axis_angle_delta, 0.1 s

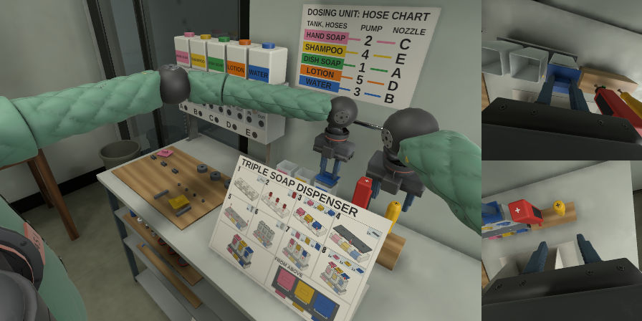R 766 -370 259, 33 1 -94, 1 -100 -1, 57. L 888 -163 176, 0 0 -100, 1 -100 0, 29. Base. Camera 163 -458 669, 62 58 -52, 68 -73 0

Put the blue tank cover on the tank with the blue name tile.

right position: 0.0 0.0 0.0
left position: 0.0 0.1 -0.2; gripper: 1.9
base: 0.0 0.0 0.0
